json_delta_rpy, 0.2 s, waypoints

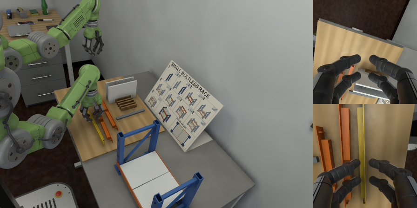R 393 101 80, 0 0 -100, -100 1 0, 14, tips 19 -15 147, 18 15 147, -18 15 146, -18 -15 146. L 520 418 250, 0 -1 -100, 96 28 0, 14, tips 18 15 147, 18 -15 147, -18 -15 147, -18 15 146. Base. Camera 176 -666 872, 46 60 -65, 85 -51 13

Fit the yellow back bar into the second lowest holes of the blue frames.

{"right": {"position": {"x": 0.5, "y": 0.3, "z": -4.6}, "rotation": {"roll": -0.1, "pitch": 0.1, "yaw": 0.0}, "thumb": {"thumb_x": 0.0, "thumb_y": 0.1, "thumb_z": -0.1}, "index": {"index_x": 0.0, "index_y": 0.1, "index_z": -0.4}, "middle": {"middle_x": 0.0, "middle_y": 0.4, "middle_z": 0.3}, "ring": {"ring_x": 0.0, "ring_y": 0.1, "ring_z": 0.0}}, "left": {"position": {"x": 0.5, "y": 0.2, "z": -0.2}, "index": {"index_x": 0.0, "index_y": 0.1, "index_z": 0.0}, "middle": {"middle_x": 0.0, "middle_y": 0.1, "middle_z": 0.0}, "ring": {"ring_x": 0.0, "ring_y": 0.2, "ring_z": 0.1}}}
